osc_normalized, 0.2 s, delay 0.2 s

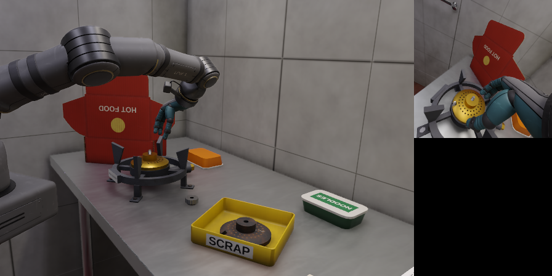R 473 -181 170, -25 22 -94, 65 76 1, 53, tips 12 6 105, 18 72 106, 3 72 106. Base. Camera -329 -651 386, 90 37 -24, 39 -92 3

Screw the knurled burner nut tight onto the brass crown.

[-0.085, -0.211, 0.050, -0.128, -0.098, -0.123, -0.32, 0.000, 0.000, 0.000, 0.000, 0.000, 0.000, 0.000, 0.000, 0.000, 0.000, 0.000, 0.000]
